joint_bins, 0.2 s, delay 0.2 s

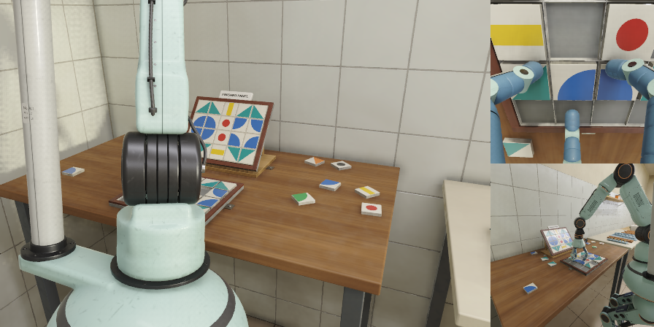R joints -36 20 119 -10 33 -105, 316 249 34, 1 0 -100, -86 50 0, 70, tips 0 -42 147, 40 23 147, -35 20 147. Torso joints 237. Base. Camera -494 -351 471, 85 38 -37, 40 -92 -1

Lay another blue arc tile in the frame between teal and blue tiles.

131 123 128 130 132 128 126 128 128 128 127 128 128 128 128 128 128 128 128 128
